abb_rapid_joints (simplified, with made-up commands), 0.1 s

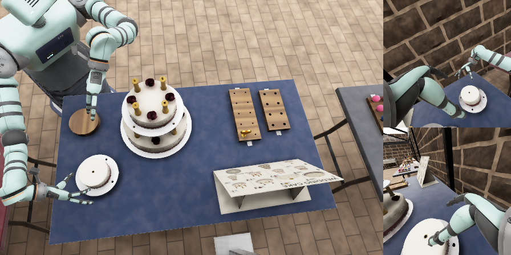R joints 68 46 19 60 103 -107 50, 701 -360 163, -3 76 -65, 100 -3 -8, 81, tips 13 -6 104, 18 84 105, 4 129 86. L joints 117 25 -36 65 107 -91 55, 606 -125 371, -12 -39 -91, -73 66 -18, 81, tips 13 5 104, 18 -84 105, 3 -124 89. Torso joints 91. Base. Camera 1106 -253 1117, -21 34 -92, 78 62 5
T_ROB_R: MoveAbsJ [68.0,46.3,18.7,59.9,103.4,-107.5,50.1], v10, fine, tool0;
T_ROB_R: g_MoveTo 80.6;
T_ROB_R: Set_thumb [13.0,-5.6,104.3];
T_ROB_R: Set_index [17.7,84.1,105.1];
T_ROB_R: Set_middle [3.7,128.6,85.6];
T_ROB_L: MoveAbsJ [117.4,25.5,-36.3,65.1,107.2,-91.1,54.5], v10, fine, tool0;
T_ROB_L: g_MoveTo 80.6;
T_ROB_L: Set_thumb [12.5,5.4,104.2];
T_ROB_L: Set_index [17.8,-84.0,105.2];
T_ROB_L: Set_middle [3.5,-123.9,89.2];
Set_torso [91.4];
Set_base [0.0,0.0,0.0];

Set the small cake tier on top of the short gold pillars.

T_ROB_R: MoveAbsJ [68.1,46.4,18.6,59.8,103.4,-107.5,49.9], v10, fine, tool0;
T_ROB_R: g_MoveTo 80.3;
T_ROB_R: Set_index [17.6,84.0,105.1];
T_ROB_R: Set_middle [3.7,128.7,85.4];
T_ROB_L: MoveAbsJ [117.3,25.6,-36.3,65.2,107.2,-91.1,54.6], v10, fine, tool0;
T_ROB_L: Set_thumb [12.5,5.0,104.6];
T_ROB_L: Set_index [17.6,-83.4,105.3];
T_ROB_L: Set_middle [3.5,-124.9,89.2];
Set_base [0.0,0.1,0.0];
